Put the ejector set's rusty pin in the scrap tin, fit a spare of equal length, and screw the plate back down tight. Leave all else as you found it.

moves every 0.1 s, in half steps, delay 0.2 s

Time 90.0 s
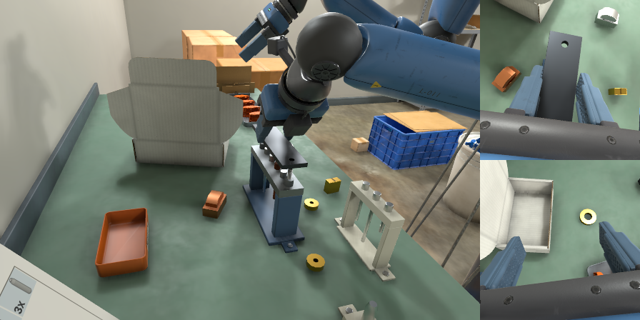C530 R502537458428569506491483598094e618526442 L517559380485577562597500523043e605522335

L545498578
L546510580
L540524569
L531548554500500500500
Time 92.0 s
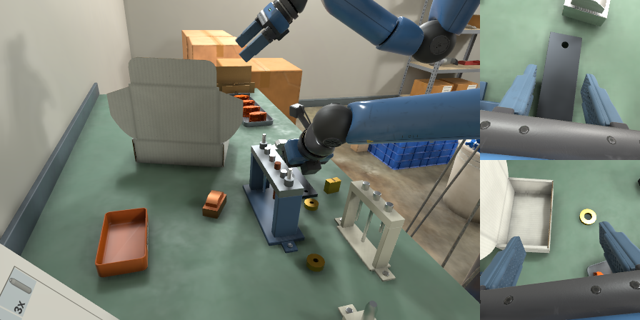C530 R502537458428569506491483598094e618526442 L535599411485577562597500523057e610523344

hold
hold
L502500499
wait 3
L500490500
L500476500498496501500
L497454495497484499500
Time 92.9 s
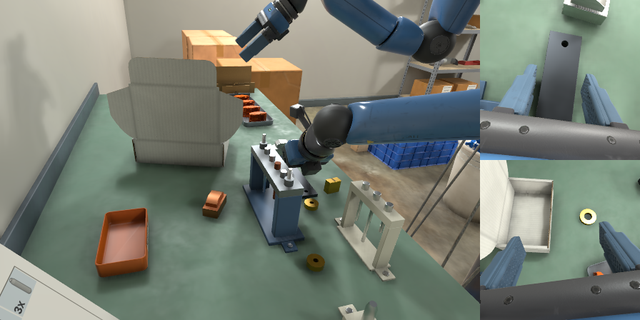C530 R502537458428569506491483598094e618526442 L535598411485577562597500523057e611523343

L494434489496472497500
L489418483497458499500
L485412476498446501497
L481418465501448502500
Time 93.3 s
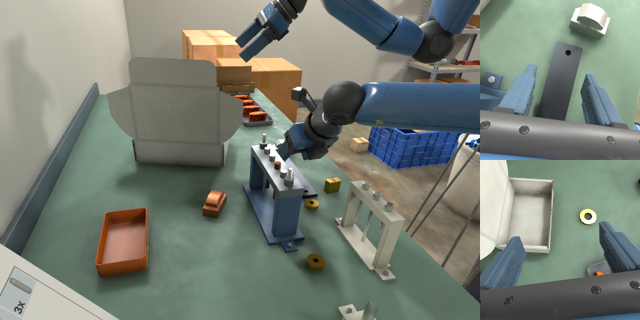C530 R502537458428569506491483598094e618526442 L533585409474578556591500542057e619526340

L476430452504460503500
L469448430503476501500
L465462414500490500481
L462470409500496500500
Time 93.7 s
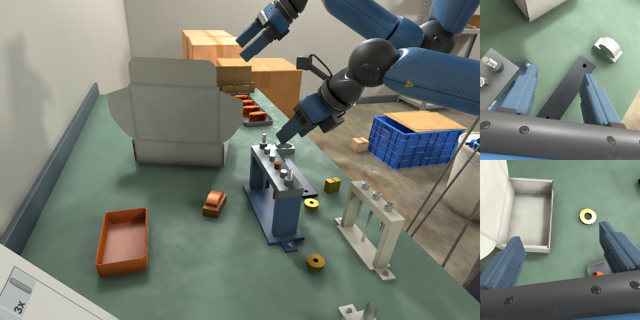C530 R503537458428569506491483598094e618526442 L528569398457577547574500567054e625527337

L464474408500498500488
L469480417
L474486430
L481494453
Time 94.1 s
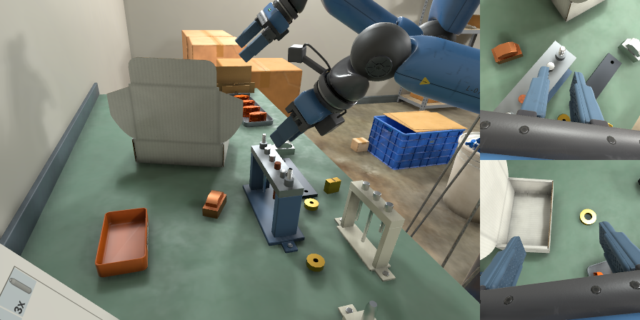C530 R502537458428569506491483598094e618526442 L519563376456577546573500569029e623527334

L489502476
L495502491
hold
hold
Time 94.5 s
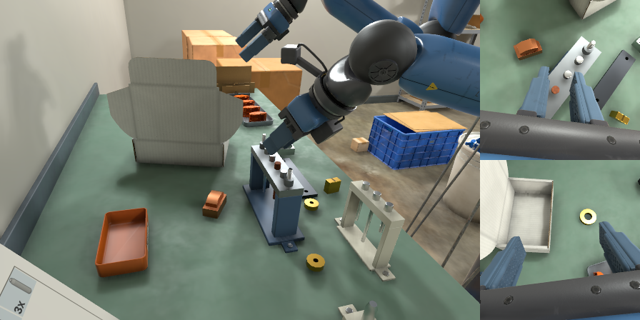C530 R502537458428569506491483598094e618526442 L517563371457577546573500569029e621526333

hold
L500504500500500500496
L500508500500500500491
L500514500
L501520502500500500494
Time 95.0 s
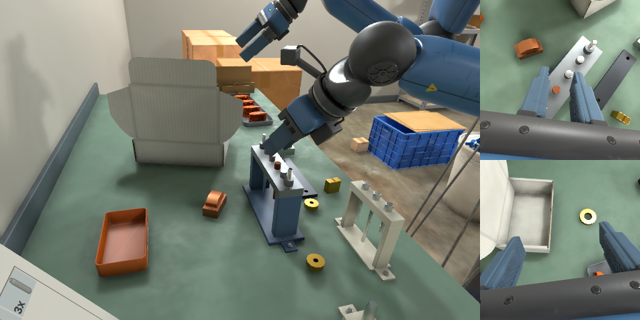C530 R502537458428569506491483598094e618526442 L517564371456577546573500569025e621526333

L501524502
L500526500
L502522499
L502516499
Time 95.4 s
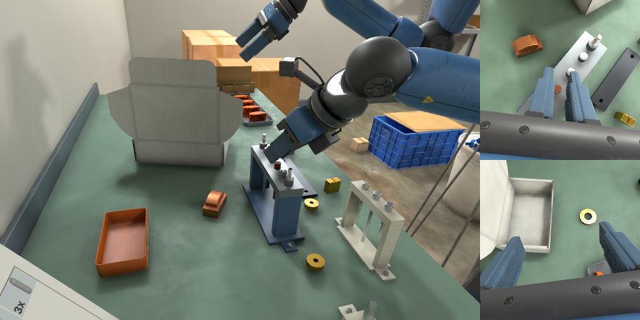C530 R502537458428569506491483598094e618526442 L517570372457577546573500569019e622526333

hold
hold
L500500500500500500481
hold
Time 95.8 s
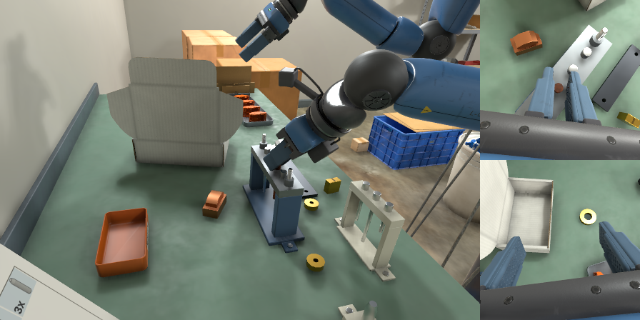C530 R502537458428569506491483598094e618526442 L517571371457577546573500569019e622527333

hold
hold
hold
hold
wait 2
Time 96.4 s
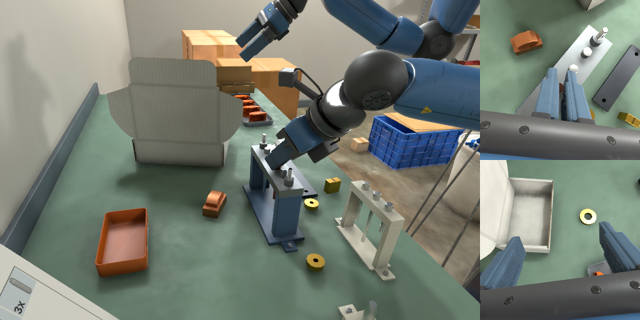C530 R502537458428569506491483598094e618526442 L517571371457577546573500569010e622527333

L500488500
L500474500
L500452500
L500434500
L500428500
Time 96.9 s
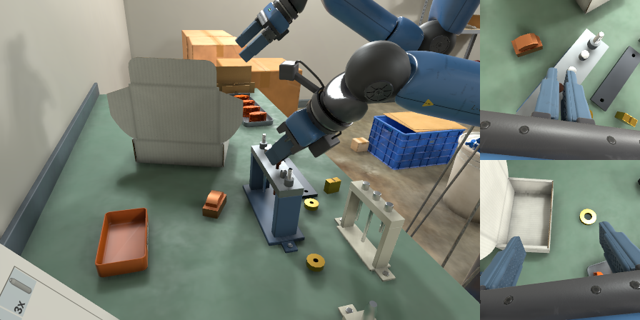C530 R502537458428569506491483598094e618526442 L517566371456577546573500569010e622527333

L500434500499502503500
L495450498495510507500
L485466494487520514500
L473480487473536526500
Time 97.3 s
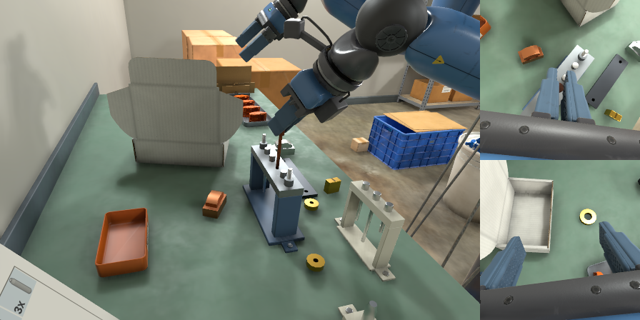C530 R502537458428569506491483598094e618526442 L517552371456577546575503566010e619526334

L462490484462552539500
L456496481453562544500
L452498478450566546500
L451500477448566546500
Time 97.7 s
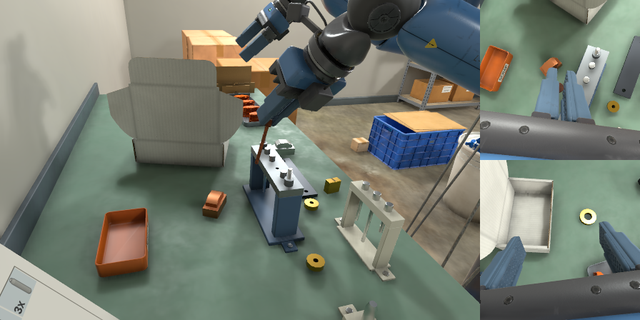C530 R502537458428569506491483598094e618526442 L509549368452577542587538531010e614525334

L451502477445564546500
L452502478442566545500
L452500478441566543500
L454502477441564541500
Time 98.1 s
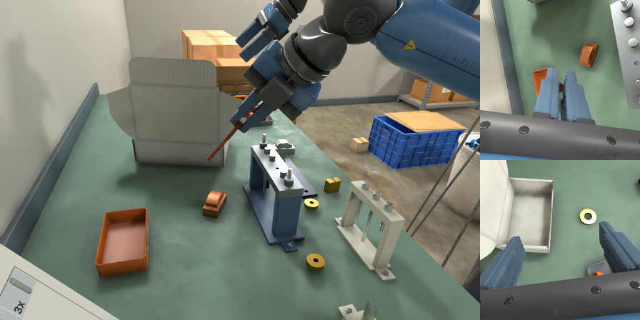C530 R502537458428569506491483598094e618526442 L498550363445575537568566467010e608523334

L454502477440564540500
L452502478437564539500
L452502478437564539500
L453502480436562537500
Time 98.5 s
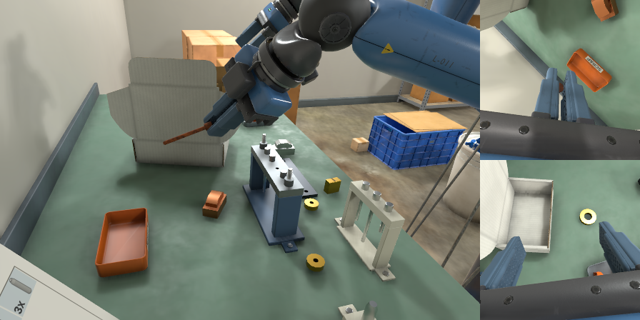C530 R502537458428569506491483598094e618526442 L487550359439572532518552417010e601520334

L455502479435560535500
L454500477432560534500
L451500477430560534500
L452502478429560532500
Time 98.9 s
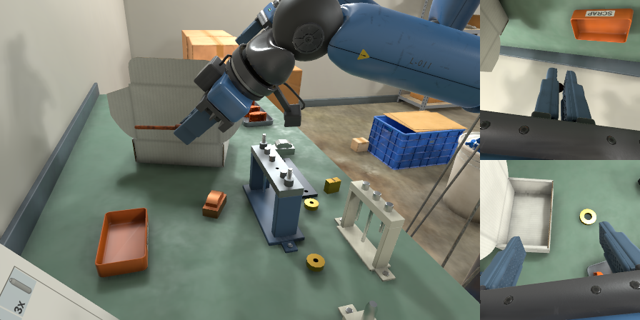C530 R502537458428569506491483598094e618526442 L475551354432569527461497408010e595517334

L455502479430558531500
L454502477428556530500
L452502478425556529500
L453500480424556528500
